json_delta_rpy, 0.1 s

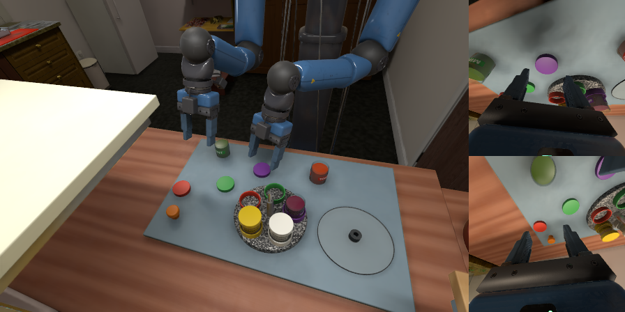R 514 -262 146, 34 -4 -94, 13 99 0, 64. L 478 -96 67, 30 -15 -94, 44 90 0, 68. Base. Camera 920 16 553, -64 -29 -72, -31 94 -10

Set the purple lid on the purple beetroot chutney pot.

{"right": {"position": {"x": -0.8, "y": -1.1, "z": -1.0}}, "left": {"position": {"x": 0.0, "y": -0.4, "z": -0.5}}}
